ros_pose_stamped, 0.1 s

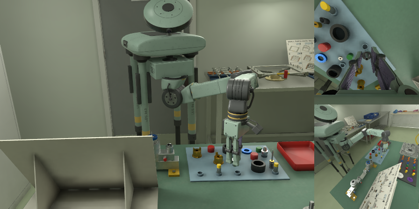R 778 26 923, 0 0 -100, 53 -85 0, 24. Base. Camera 1548 -451 1425, -92 24 -32, 27 96 -5
pose: {position: {x: 0.7779, y: 0.0262, z: 0.9226}, orientation: {x: 0.962, y: 0.274, z: -0.001, w: 0.002}}
gripper: {position: 0.0236}
base: {forward: 0.0000, left: 0.0000, turn_left: 0.000}

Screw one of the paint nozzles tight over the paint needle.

pose: {position: {x: 0.7563, y: -0.0160, z: 0.9556}, orientation: {x: 0.945, y: 0.328, z: -0.001, w: 0.002}}
gripper: {position: 0.0190}
base: {forward: -0.0001, left: 0.0001, turn_left: 0.000}
